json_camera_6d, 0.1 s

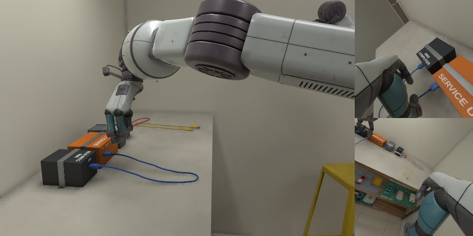R 479 -199 1194, 0 98 22, -96 -7 29, 39, tips 22 14 151, 24 93 138, 9 54 93. L -158 63 851, 6 95 30, 19 -31 93, 16, tips 24 -32 133, 25 -84 135, 9 -54 93. Base. Camera 337, 0 -98 -22
{"right": {"position": [0.479, -0.199, 1.194], "rotation": [-0.293, 0.206, -0.934, -0.956, -0.067, 0.285], "gripper": 0.039, "thumb": [0.022, 0.014, 0.151], "index": [0.024, 0.093, 0.138], "middle": [0.009, 0.054, 0.093]}, "left": {"position": [-0.158, 0.063, 0.851], "rotation": [-0.980, 0.002, 0.197, 0.187, -0.311, 0.932], "gripper": 0.016, "thumb": [0.024, -0.032, 0.133], "index": [0.025, -0.084, 0.135], "middle": [0.009, -0.054, 0.093]}, "base": [0.000, 0.000, 0.000]}

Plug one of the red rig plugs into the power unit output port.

{"right": {"position": [0.480, -0.200, 1.193], "rotation": [-0.293, 0.207, -0.933, -0.956, -0.068, 0.286], "gripper": 0.026, "thumb": [0.024, 0.024, 0.133], "index": [0.026, 0.084, 0.135], "middle": [0.009, 0.054, 0.093]}, "left": {"position": [-0.139, 0.036, 0.837], "rotation": [-0.902, -0.056, 0.429, 0.426, -0.283, 0.859], "gripper": 0.017, "thumb": [0.025, -0.032, 0.133], "index": [0.025, -0.084, 0.136], "middle": [0.009, -0.054, 0.093]}, "base": [0.000, 0.000, 0.001]}
